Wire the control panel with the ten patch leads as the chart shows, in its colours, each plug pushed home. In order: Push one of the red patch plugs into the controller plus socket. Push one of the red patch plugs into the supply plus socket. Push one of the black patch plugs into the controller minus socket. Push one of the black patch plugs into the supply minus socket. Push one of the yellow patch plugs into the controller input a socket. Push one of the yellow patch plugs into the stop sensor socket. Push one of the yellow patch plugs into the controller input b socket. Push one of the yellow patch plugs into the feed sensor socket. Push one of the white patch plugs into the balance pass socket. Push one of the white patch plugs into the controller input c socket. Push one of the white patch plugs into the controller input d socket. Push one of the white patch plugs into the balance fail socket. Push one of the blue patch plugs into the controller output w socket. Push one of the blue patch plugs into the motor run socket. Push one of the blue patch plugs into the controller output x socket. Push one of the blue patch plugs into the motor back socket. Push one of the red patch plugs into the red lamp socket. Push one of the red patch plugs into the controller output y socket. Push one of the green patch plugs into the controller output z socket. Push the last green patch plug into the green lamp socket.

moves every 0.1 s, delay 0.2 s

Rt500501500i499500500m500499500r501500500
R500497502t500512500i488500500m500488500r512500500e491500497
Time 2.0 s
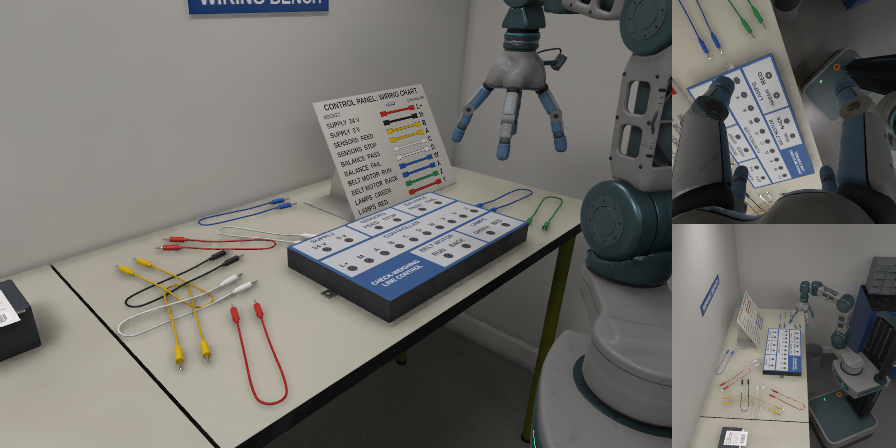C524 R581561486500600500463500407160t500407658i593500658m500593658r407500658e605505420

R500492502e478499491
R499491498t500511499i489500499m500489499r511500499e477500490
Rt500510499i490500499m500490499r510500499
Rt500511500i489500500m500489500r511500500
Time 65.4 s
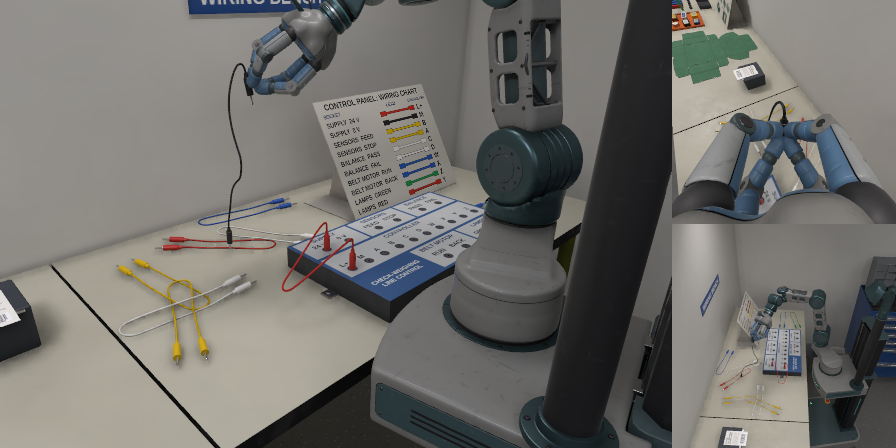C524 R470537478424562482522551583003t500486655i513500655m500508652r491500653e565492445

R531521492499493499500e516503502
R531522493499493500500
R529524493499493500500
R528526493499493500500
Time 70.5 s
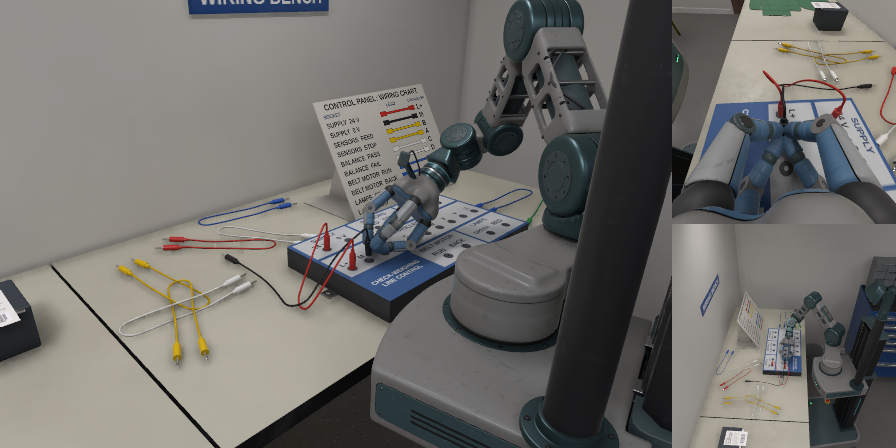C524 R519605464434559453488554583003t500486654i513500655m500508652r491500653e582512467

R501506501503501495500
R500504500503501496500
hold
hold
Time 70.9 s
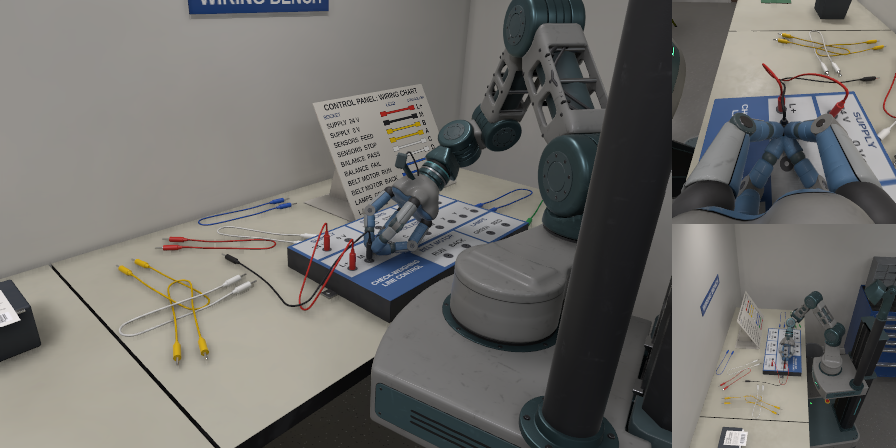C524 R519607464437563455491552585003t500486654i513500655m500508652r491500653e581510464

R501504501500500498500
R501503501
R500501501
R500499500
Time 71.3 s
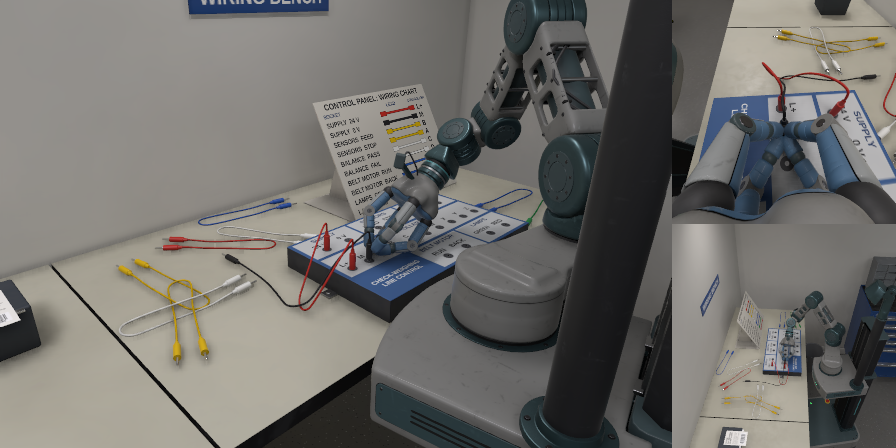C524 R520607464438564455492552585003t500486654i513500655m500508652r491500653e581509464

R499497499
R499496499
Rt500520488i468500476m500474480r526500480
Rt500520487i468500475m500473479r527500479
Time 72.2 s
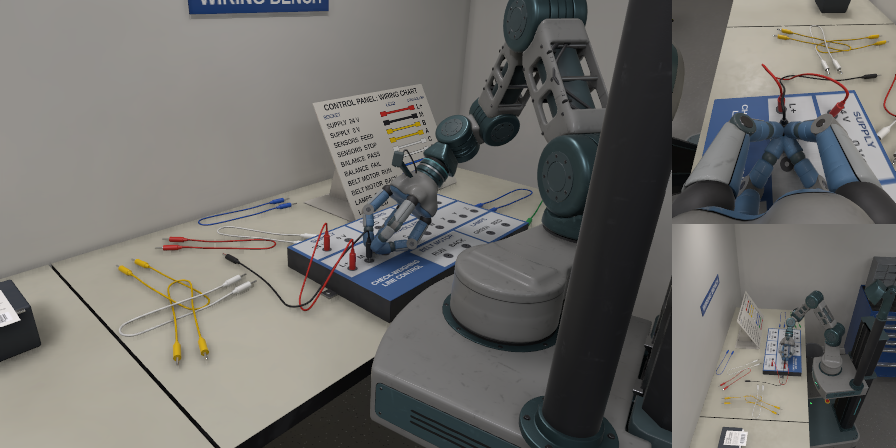C524 R519606464439565456493551585003t500486654i513500655m500508652r491500653e581508463

R501505501t500515491i474500482m500480486r521500486
Rt500518489i471500478m500476482r524500482
R500501500t500520487i468500475m500473479r528500479
R500500500t500521486i466500473m500472477r529500477
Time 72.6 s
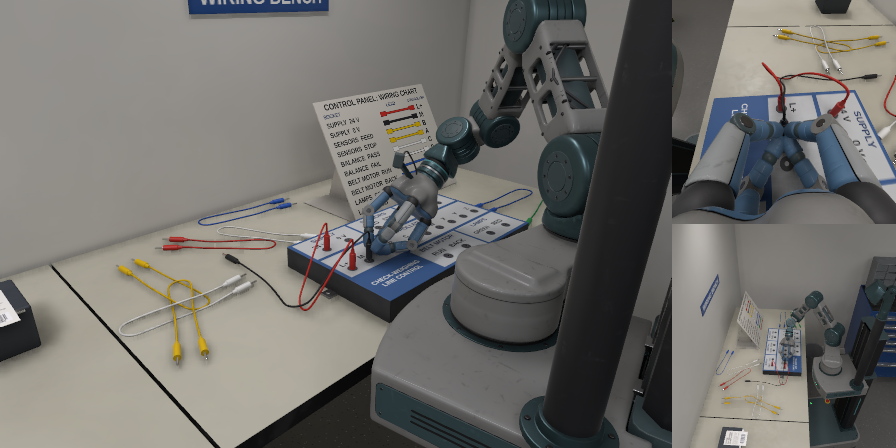C524 R519607464438565455492551585003t500486654i513500655m500508652r491500653e581509464

Rt500516491i474500482m500480486r521500485
R500499499t500502498i494500495m500499498r502500498
R500497500t500492503i508500502m500514505r488500504
R499494499502500498500t500490504i511500503m500515505r486500505
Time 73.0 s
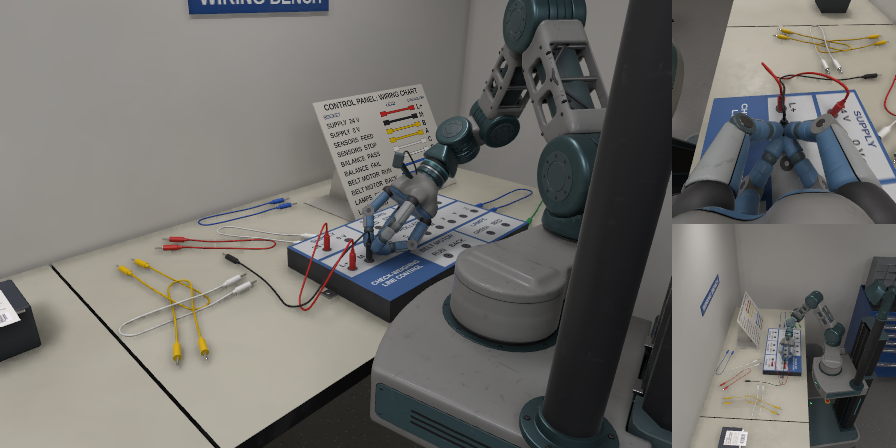C524 R519607464438565455492552585003t500486654i513500655m500508652r491500653e581509464

R496490497510500487500t500489504i512500504r489500504
R493489494518500475500t500492502i510500503
R492489493522500469500t500498500i503500501
R493491494522500468500t500503499i498500499m500499500r501500500
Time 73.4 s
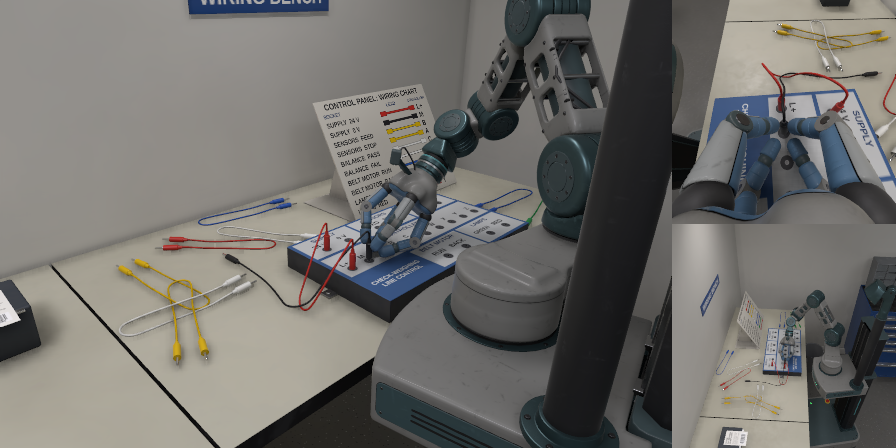C524 R519604463448576462499544590027t500476658i523500658m500522657r478500657e577499451

R492493495522500468500t500509497i489500496m500491497r509500497
R492495495522500471500t500506499i494500499m500495500r505500500
R495497497515501481500t500504500i496500500m500496500r504500500
Rt500502501i498500501m500498501r502500501
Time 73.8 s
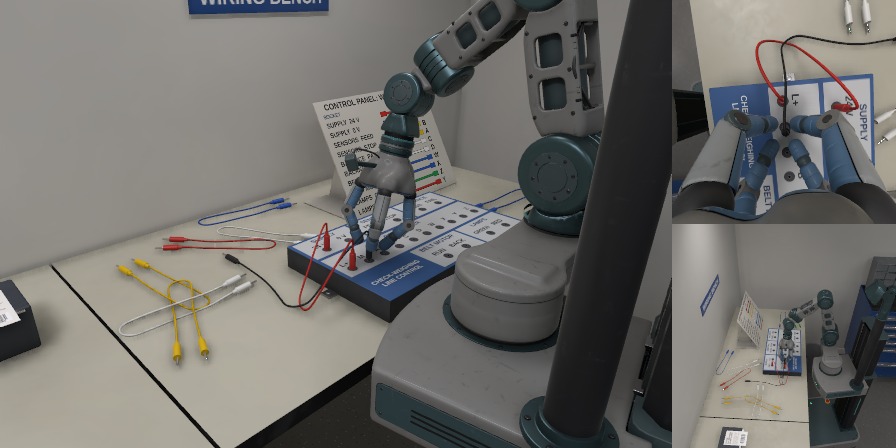C524 R516601461488599491511511599021t500480657i520500656m500519656r481500656e569492435

R500500500t500504501i497500501m500496501r504500501
Rt500504500i496500500
Rt500505500i496500500m500495500r505500500
Rt500505500i495500500m500495500r505500500
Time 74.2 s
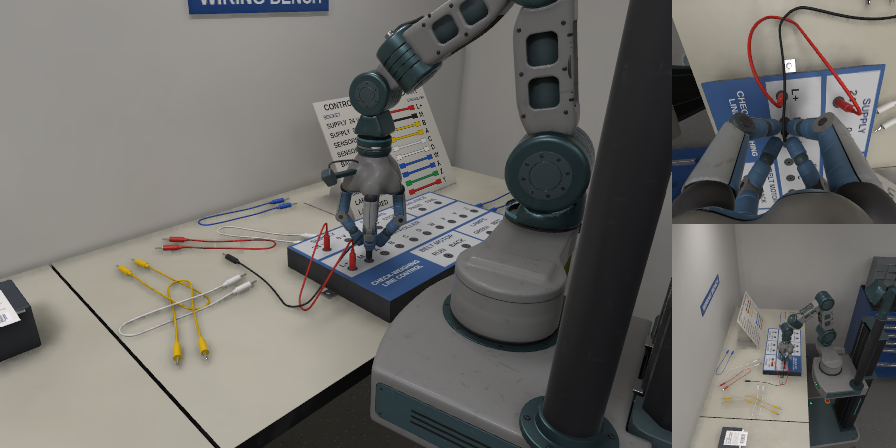C524 R516601461500600500513500599013t500483658i517500657m500516657r485500658e567491435

Rt500505500i495500500m500494500r506500500
Rt500500499i501500500m500499500r503500500
Rt500506497i492500496m500491495r509500495
Ri492500495m500491494
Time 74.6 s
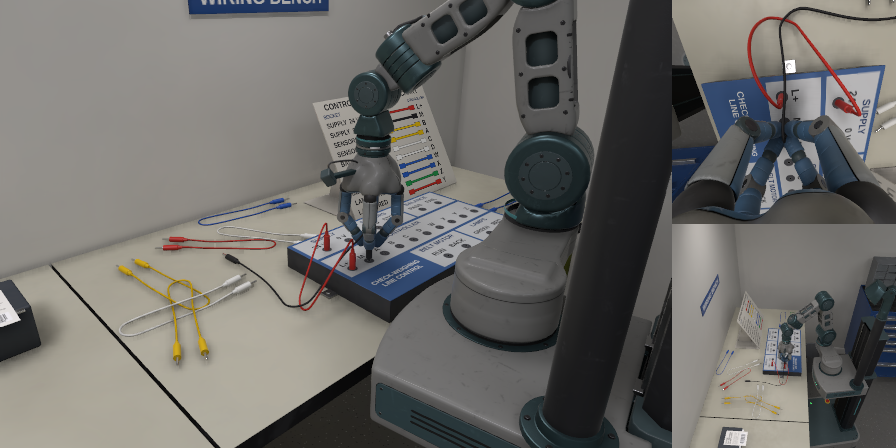C524 R516601461500600500512500599006t500487658i514500658m500512659r488500659e567491435

R500503500t500505498
R500505500m500493496r506500496
R500507500
R500508500
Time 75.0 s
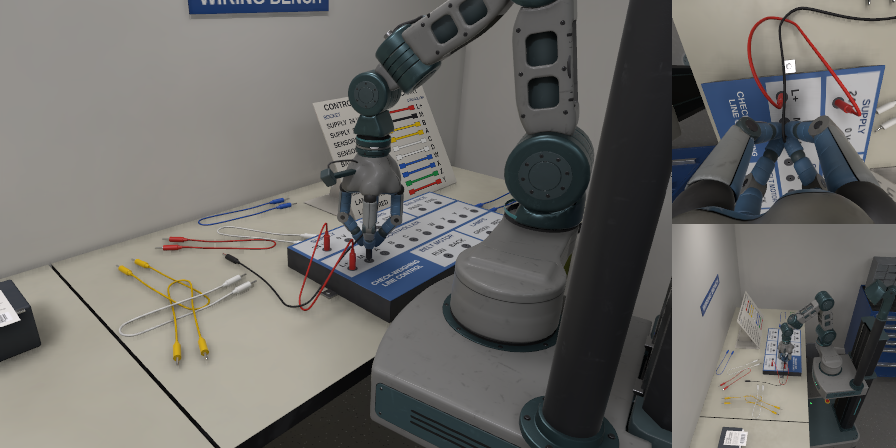C524 R516601461500600500512500599003t500489657i513500657m500511657r491500657e567491435

R500510499
R500511499
hold
R500510500
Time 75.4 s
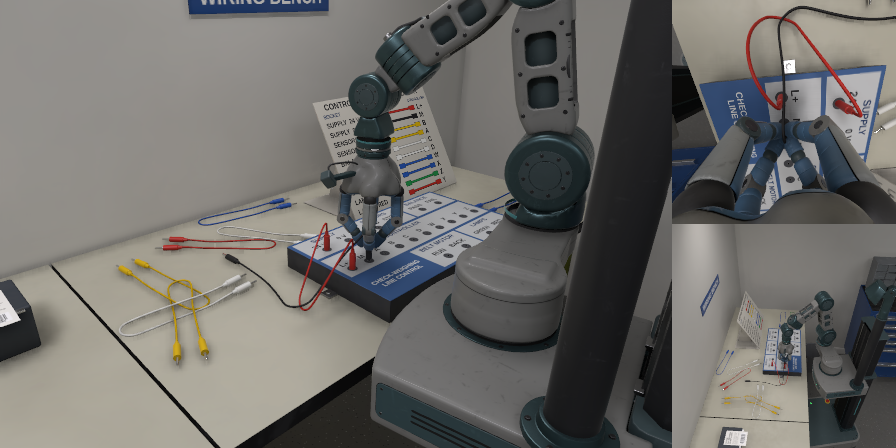C524 R516602461499600500513500599003t500489657i513500657m500511657r490500656e566492435

hold
hold
hold
R500503499t500503499i495500498m500495498r505500498
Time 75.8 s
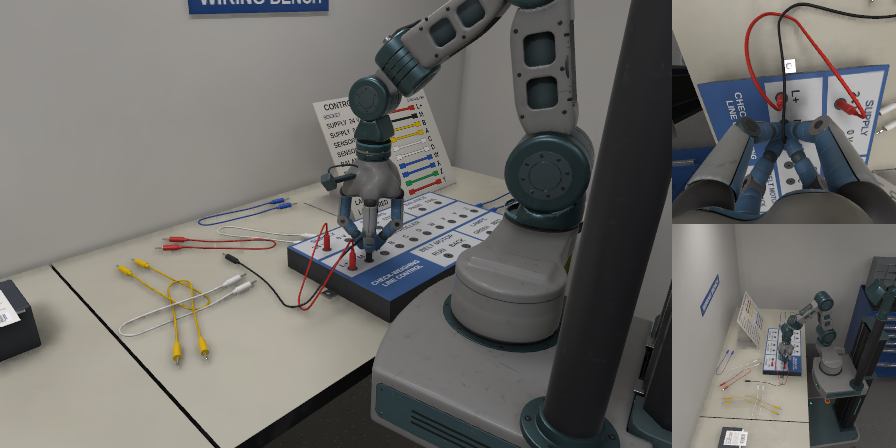C524 R516603461499600500513500599003t500489657i513500656m500511657r490500656e566492436

R500500499t500501499i498500499m500498499r502500499
R500499499t500499500i501500500m500501500r499500500
Rt500497500i503500500m500503500r497500500
Rt500495500i505500500m500505500r495500500
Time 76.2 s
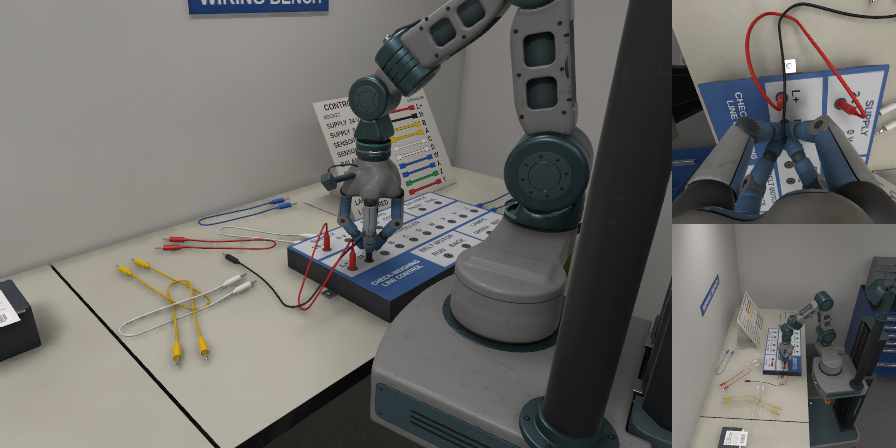C524 R516602461500600500513500599005t500488657i514500657m500512657r490500657e566492435

Rt500491500i509500500m500509500r489500500
Ri506500501m500509500r491500501
R500500501m500506500
Rm500502500
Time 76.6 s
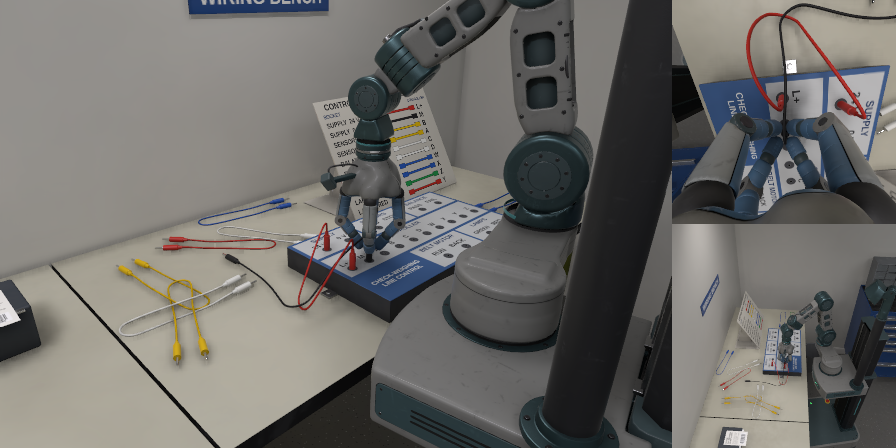C524 R516602461500600500512500599020t500480657i521500657m500520657r481500657e566492435

Rt500498501i502500500m500502500r497500500
R500497500
R500492500
R500486500t500499500
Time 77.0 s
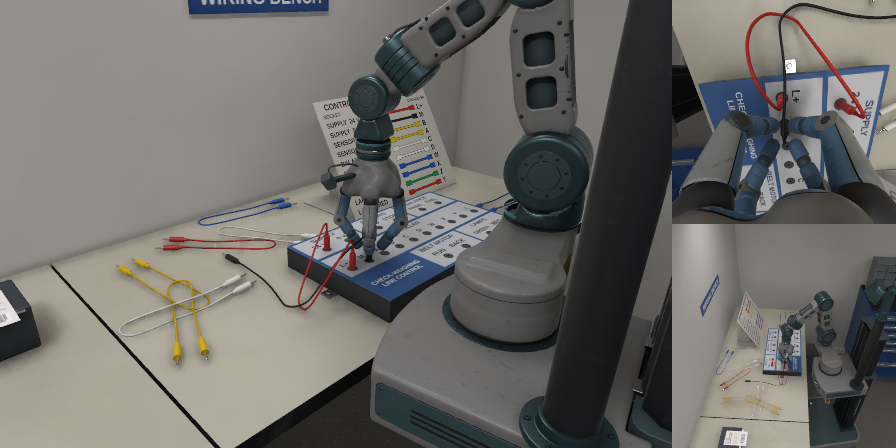C524 R516602461500600500512500599026t500478658i523500658m500523657r478500657e566492435

R500481500
R500474500
R498470500500499500500t500501500i499500500
R493476501501494501500t500505498i493500497m500494497r506500497
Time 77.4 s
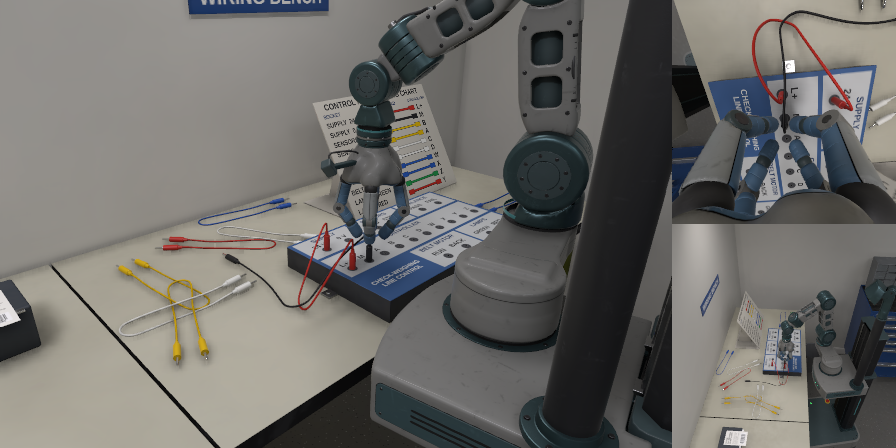C524 R516594461499600500512500599028t500477658i523500658m500524657r477500657e571491433

R486484504503489502500t500502500i498500500m500497500r502500500
R477490507505482503500t500505498i492500497m500492497r508500497
R470492508507476505500t500509496i486500494m500486494r514500494
R466495509508474505500t500502499i498500499m500499499r502500499
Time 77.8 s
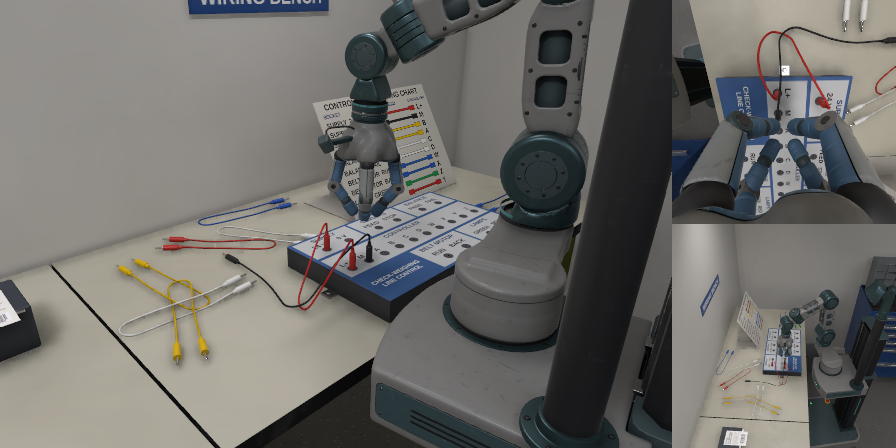C524 R510585463496600504496496600020t500480657i519500656m500520656r480500656e572490432

R465497509509475504500t500496502i506500503m500505503r495500503
R465499509510475504500
R464501509510475504500
R464503510511475503500
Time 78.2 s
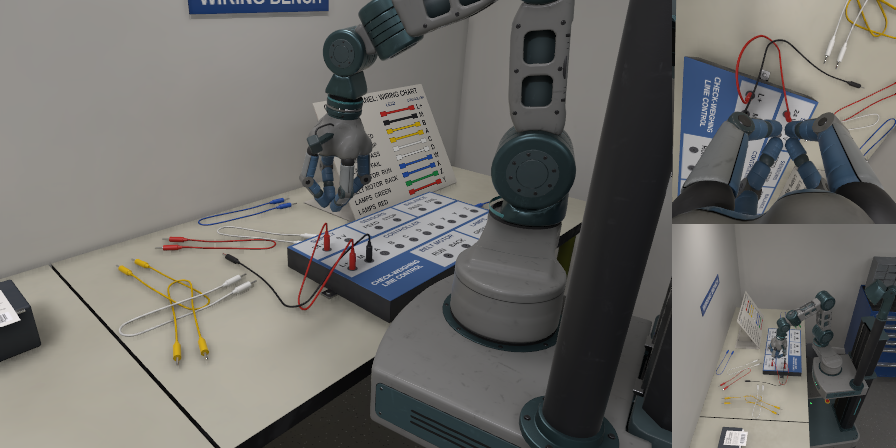C524 R495584467487598513460483590019t500480657i519500657m500519656r482500656e565491435

R464504510511476502500e478506504
R464505510512476501500
R466507509512476501500
R464509510513477501500
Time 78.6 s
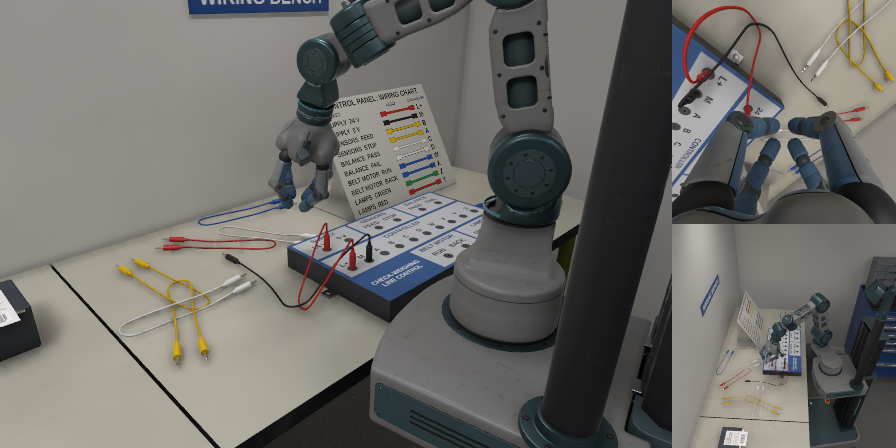C524 R479585472478595522431469566022t500479657i521500658m500520657r480500657e555493437

R464510510514477501500
R466511509514477500500
R467514509514478499500
R467518509515478499500
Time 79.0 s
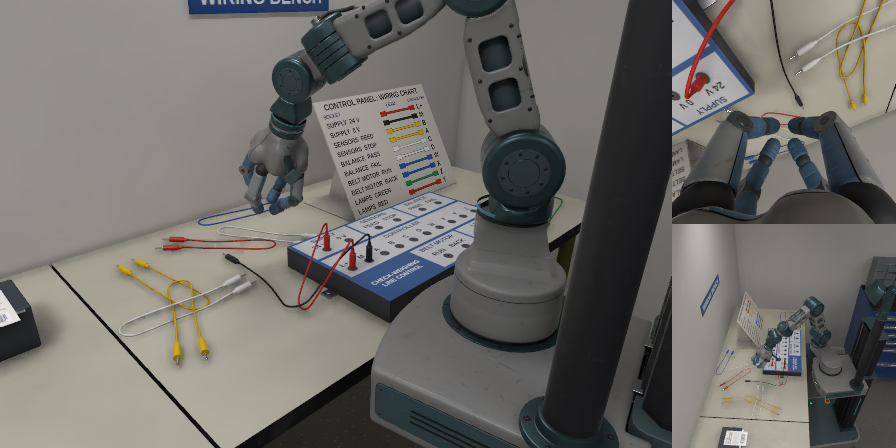C524 R464590476469590530414460531022t500479657i521500658m500520657r480500657e544495439

R470520508515479499500
R477521506512484499500
R484519505509489499500
R492513503
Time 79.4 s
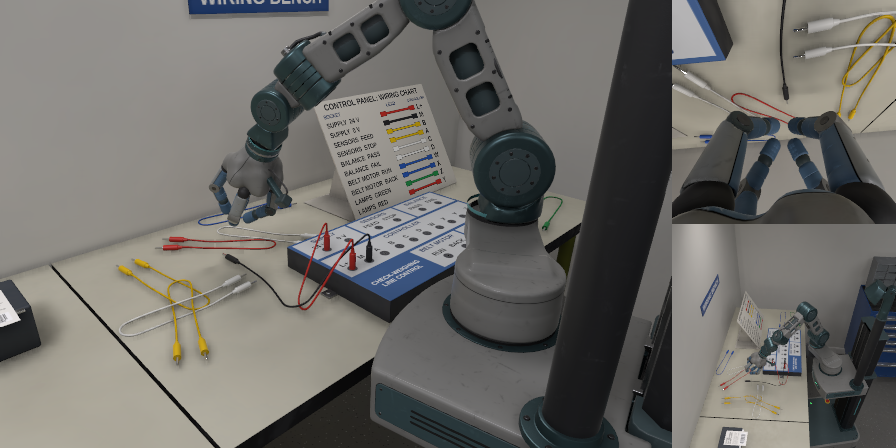C524 R451598480461584537409460496022t500479657i521500658m500520657r480500657e531500440

R498506501
hold
R500501500500500500500
hold
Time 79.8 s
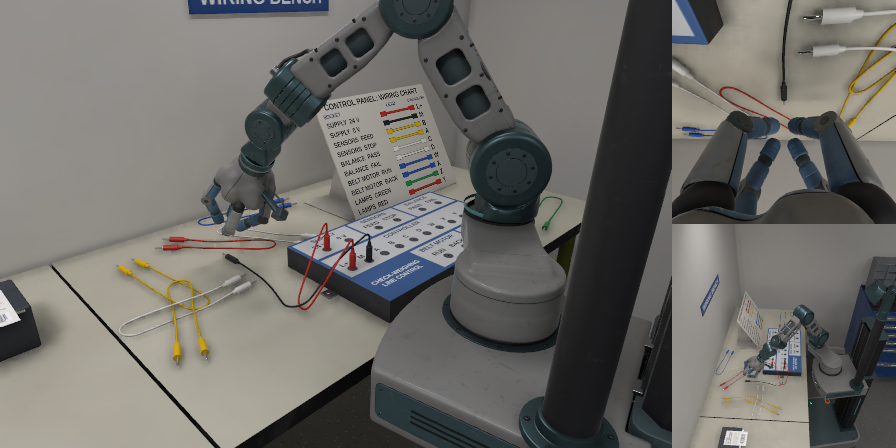C524 R449601480460583539409460490022t500479657i521500658m500520657r480500657e528501440

R500500500
R501502500501500501500
R501515499506500506500
R501528499510500511500e489517491
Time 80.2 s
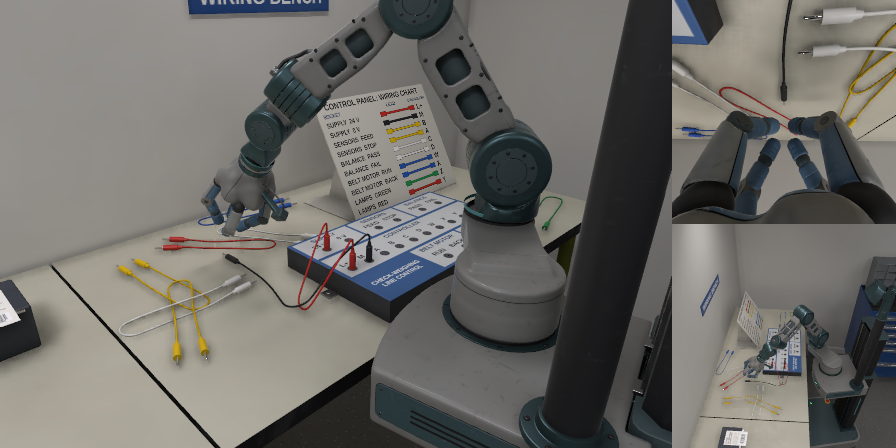C524 R449601480459583539409460490022t500479657i521500658m500520657r480500657e528501440

R502534499513500513500
R503533499513499513500
R500526498508499508500
R500517499
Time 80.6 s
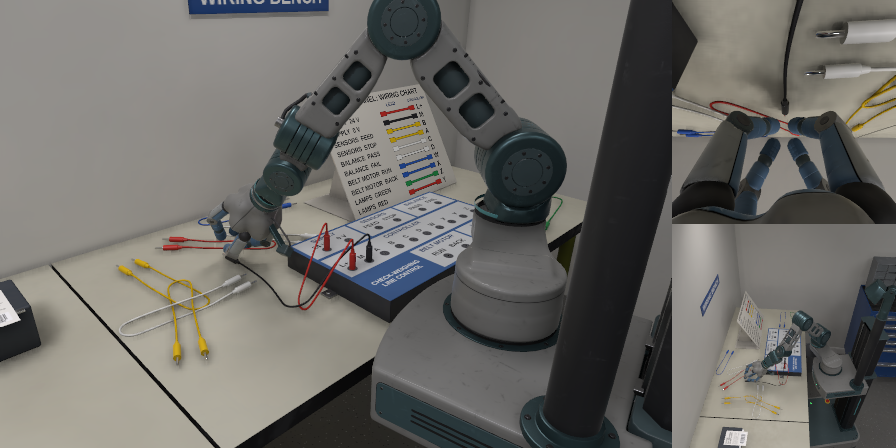C524 R449614480446567551417448482022t500479657i521500658m500520657r480500657e520511436

R501508500501500501500
hold
hold
R500503500
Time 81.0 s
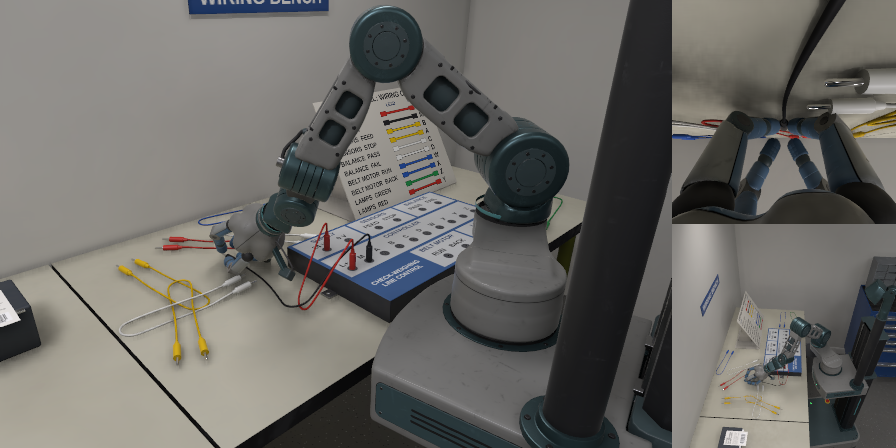C524 R449618480444564553419445480021t500480657i520500657m500520657r480500657e517515435

R500504500t500498501
Ri502500501
Ri503500501
Rt500498501i497500501m500495500r505500500
Ri496500501
Rt500499501i500500499m500499500r501500500
Rt500509495i485500491m500486491r514500491
Rt500519489i471500480m500473481r528500481
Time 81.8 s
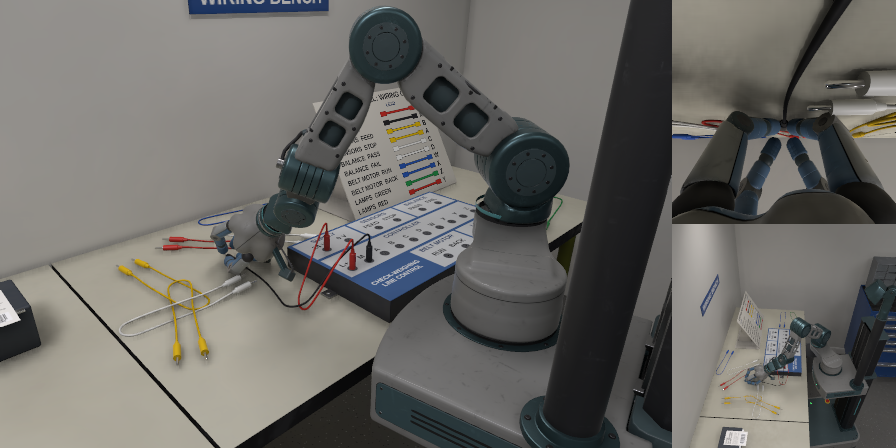C524 R449618480444564553419446480017t500481657i518500658m500517657r483500657e516515435

Rt500524485i465500474m500467475r533500475
Rt500523486i465500474m500472478r528500478
Rt500522486i466500474m500472478r528500478
hold
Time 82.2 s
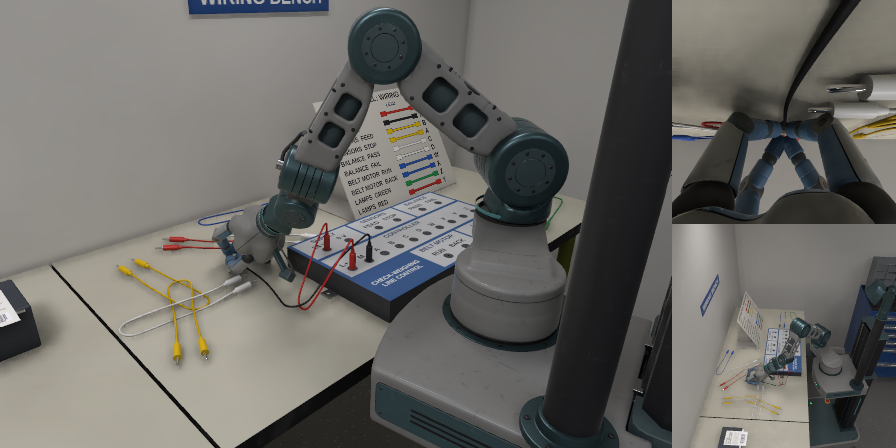C524 R449618480444564553419446480004t500486654i513500654m500509652r492500652e516515435

hold
hold
R500500500
R500497500
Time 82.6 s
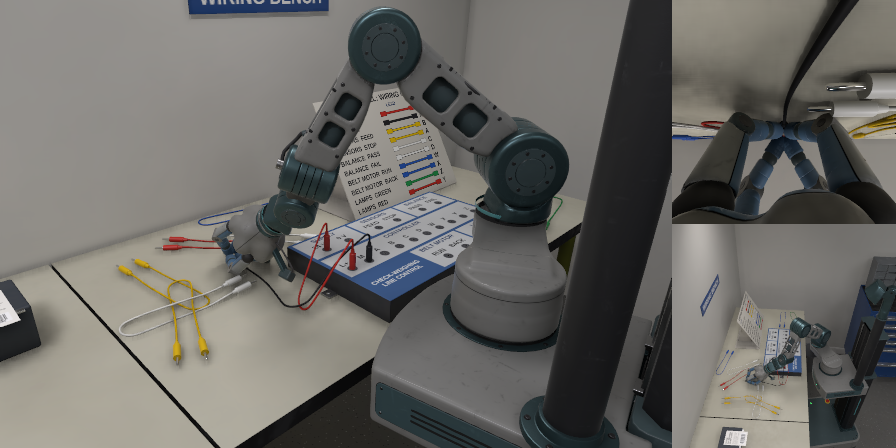C524 R449619480444564553419446480004t500486654i513500654m500509652r492500652e516515435

R500493500t500519489i470500478m500475481r525500481
R501487500t500514492i476500484m500482487r518500487
R501484500t500509496i484500491m500489494r511500494
R500483500t500507497i487500492m500492495r508500495
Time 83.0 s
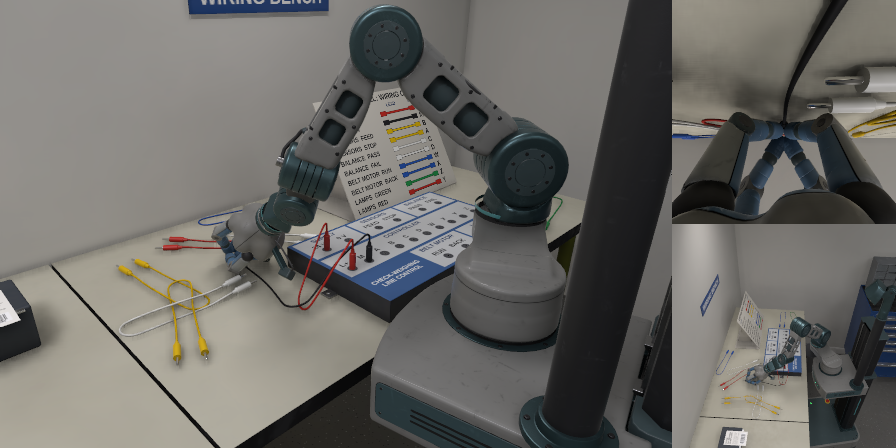C524 R449616480444564553418446480004t500486654i513500654m500509652r492500652e518513435

R500487500
R500493500
hold
hold
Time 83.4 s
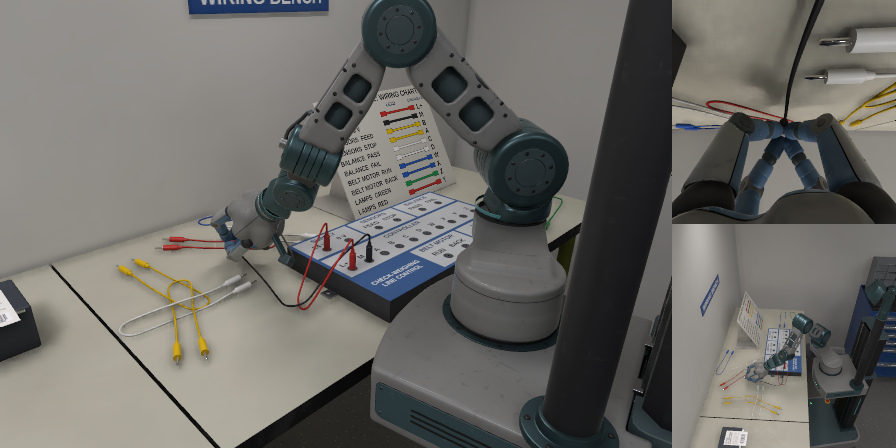C524 R449610480444564553418446480006t500485655i513500654m500510653r491500653e521509435

hold
hold
R504489501496501502500
R509477502491503504500
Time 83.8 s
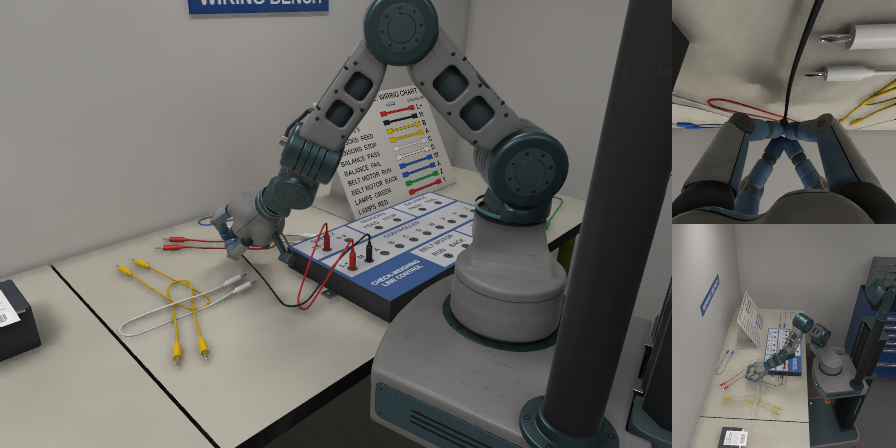C524 R449610480444564553418446480006t500485655i513500654m500510653r491500653e521509435

R518470503483506507500t500509495i485500491m500488493r511500493
R523470503477508509500t500512493i481500488m500485490r515500490
R526472504473509510500t500515491i477500485m500481487r519500487
R528476504472510509500t500517490i474500482m500478484r522500484
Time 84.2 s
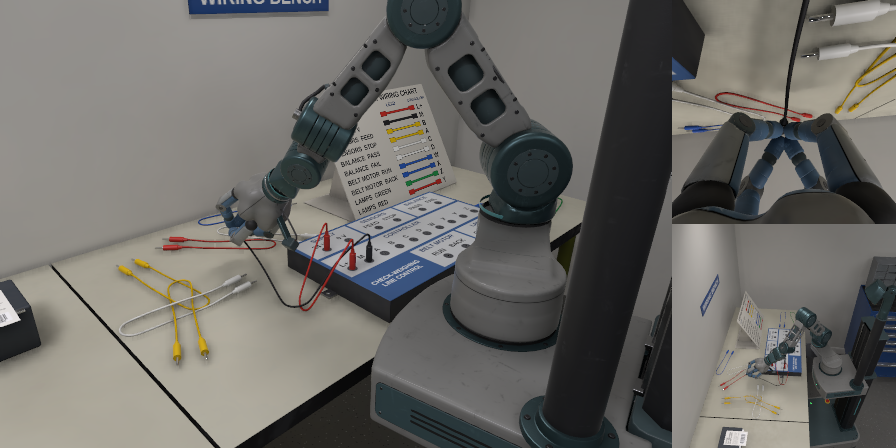C524 R454601481443568545422437496006t500485655i513500654m500510653r491500653e538500439

R529480504471511508500t500520488i471500478m500475481r525500481
R529484504471511508500t500522486i468500475m500472478r528500478
R530487504470511507500
R531489505470511505500
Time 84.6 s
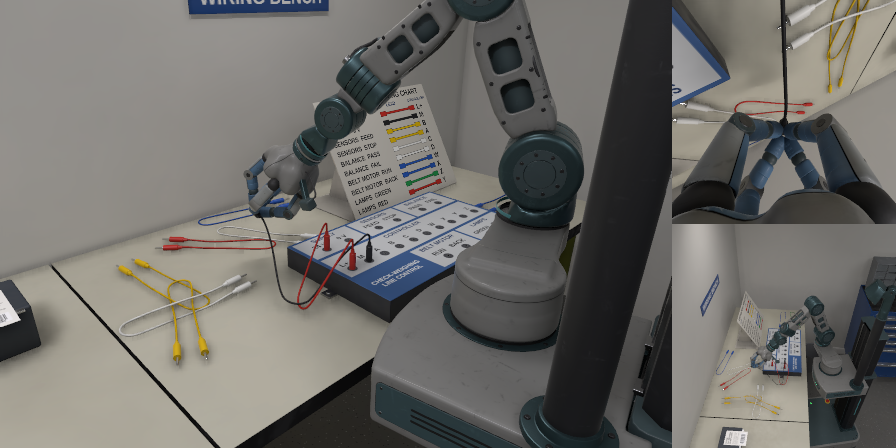C524 R466591482439575525433434534005t500485655i512500654m500509652r492500652e556495442

R531491505470511504500
R532494505470511503500
R532497505469511502500
R532499505469511501500e513512524
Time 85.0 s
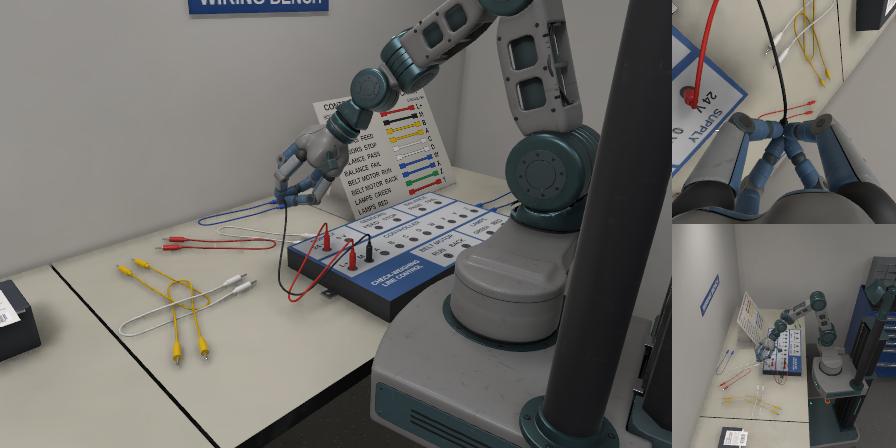C524 R479587483435576503447452570005t500485655i512500654m500509652r492500652e566495446

R531502505469511500500
R531504505469511499500
R530507505469510497500
R530511504469510496500
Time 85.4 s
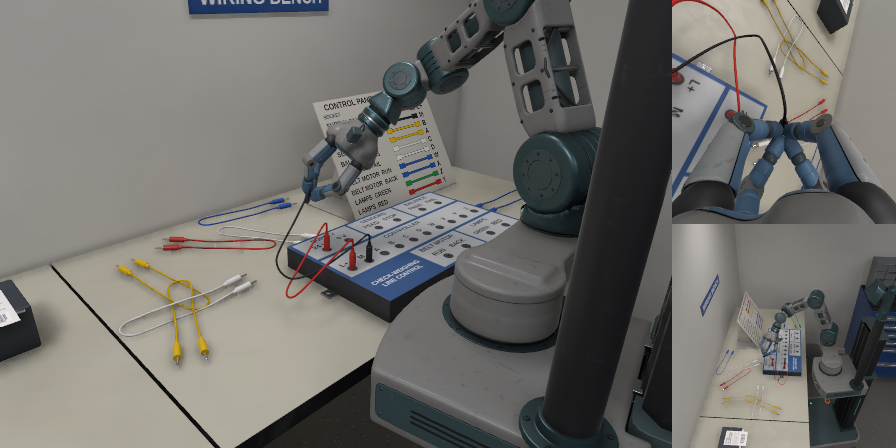C524 R493587484433572481462489592005t500485655i512500654m500509652r492500652e571500457

R528515504469510495500
R526519504470509495500
R520522503477506496500
R514522501485503497500
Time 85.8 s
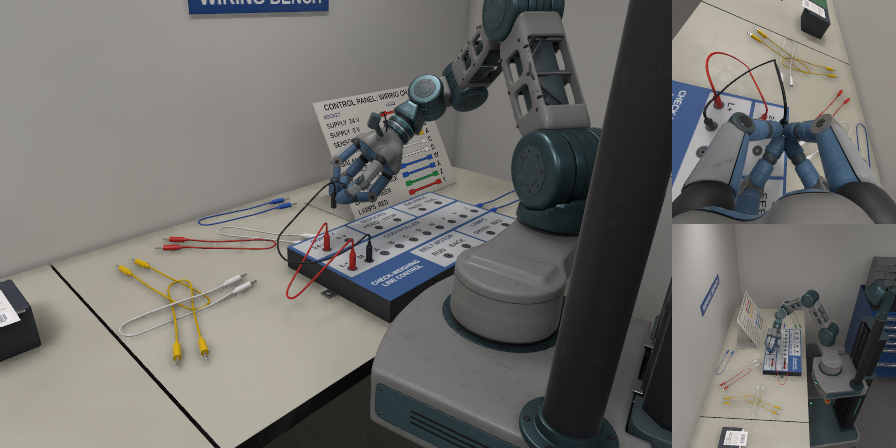C524 R505591486433563461477533592005t500485655i512500654m500509652r492500652e574510473

R507518500492502498500t500520487i471500478m500474481r525500481
R502514500t500515491i478500485m500481487r518500487
R500508500t500510495i485500491m500489493r511500493
R500503500t500508496i488500493m500491495r508500495
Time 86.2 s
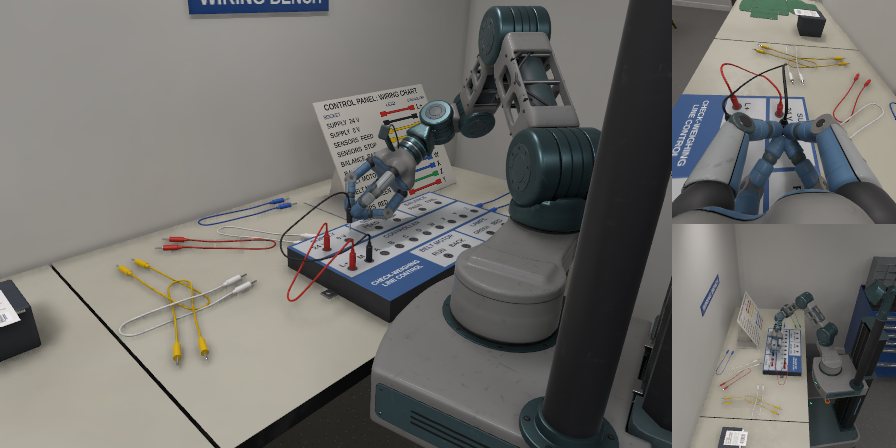C524 R510600486433557452483551584005t500485655i512500654m500509652r492500652e575517481

R500501500
hold
hold
hold
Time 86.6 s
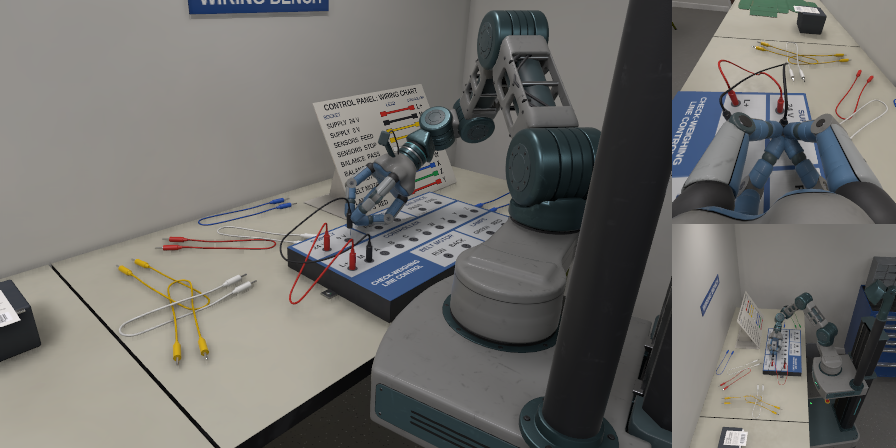C524 R510601486433557452483551584006t500485655i512500654m500510653r491500653e575517481

R498504500501499500500
R497507500
R498508500
R499507500
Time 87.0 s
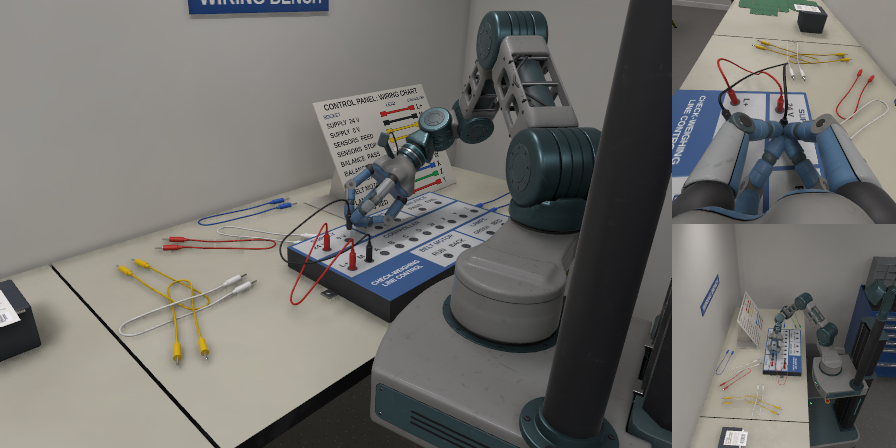C524 R510603486434557452482550585006t500485655i512500654m500510653r491500653e574518481

R500505500
Rt500509495i486500491m500488493r511500493
Rt500512493i482500488m500484490r515500490
Rt500515491i478500485m500481487r519500487
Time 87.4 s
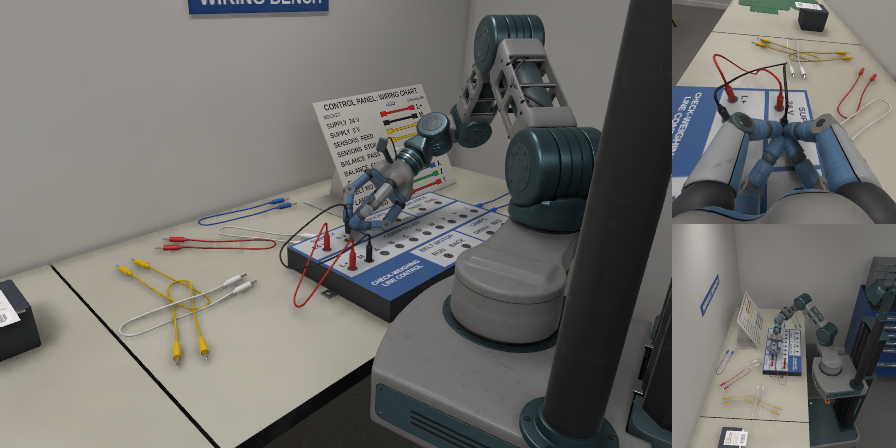C524 R509605486433557452482550585006t500485655i512500654m500510653r491500653e574519482

R500500500t500519488i473500480m500476482r524500482
R500498500t500521486i469500476m500473479r527500479
R500495500t500522486i468500475m500471478r528500478
Rt500518489i474500481m500477484r522500484
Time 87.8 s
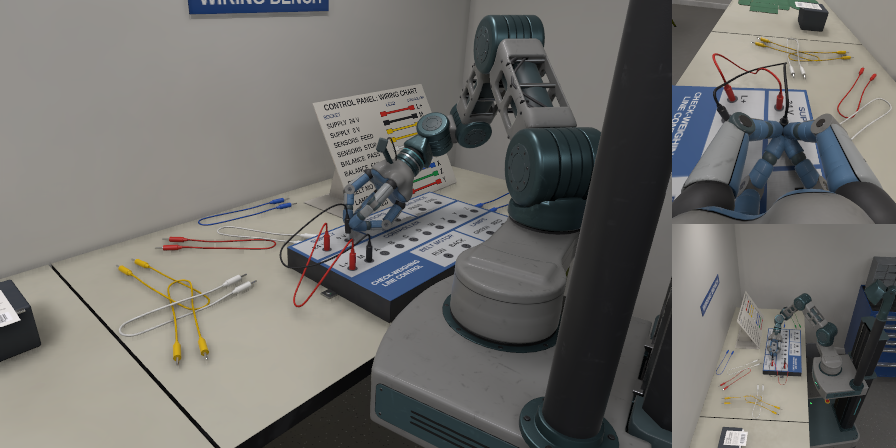C524 R510604486433557452482550585005t500485655i512500654m500509652r492500652e574519482

R500499501500499500500t500513493i482500488m500485490r514500490
R500502501t500508496i488500493m500491495r508500495
R500503501
R500503500i488500493
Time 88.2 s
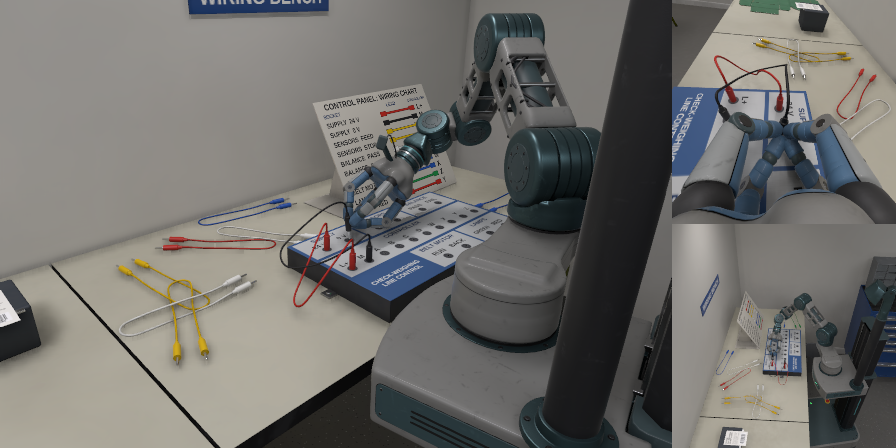C524 R510604486434557451481550584006t500484655i512500654m500510653r491500652e574519482

R500501500
hold
hold
R500501500
hold
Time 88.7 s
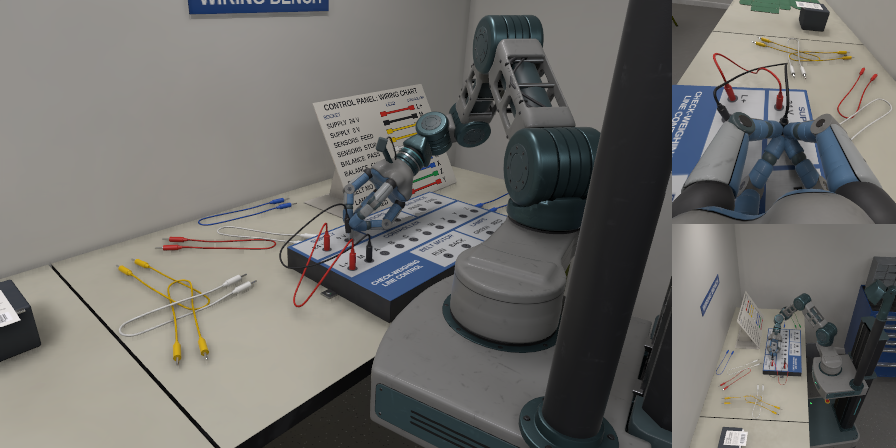C524 R510604486434557451481550584006t500485655i512500654m500510653r491500653e574519482

R500501500
hold
hold
hold
